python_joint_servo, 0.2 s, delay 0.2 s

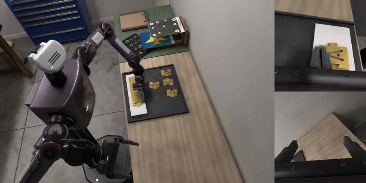R joints 74 106 -21 143 -74 14 -14, 404 -309 1432, 79 11 -60, -20 -89 -42, 110. L joints 51 78 -100 98 -22 31 -147, 363 262 953, 13 -74 -66, -97 -22 6, 3. Torso joints 918. Base. Camera 524 -518 2194, -13 56 -82, 99 8 -10
right.servo_j([1.284, 1.857, -0.360, 2.493, -1.285, 0.247, -0.243])
right.gripper.move(0.110)
left.servo_j([0.894, 1.369, -1.740, 1.714, -0.377, 0.540, -2.570])
left.gripper.move(0.003)
torso.move(0.918)
base.move(0.000, 0.000, 0.000)

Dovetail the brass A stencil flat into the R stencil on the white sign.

right.servo_j([1.284, 1.856, -0.355, 2.491, -1.288, 0.249, -0.243])
left.servo_j([0.953, 1.381, -1.819, 1.732, -0.343, 0.528, -2.571])
left.gripper.move(0.001)
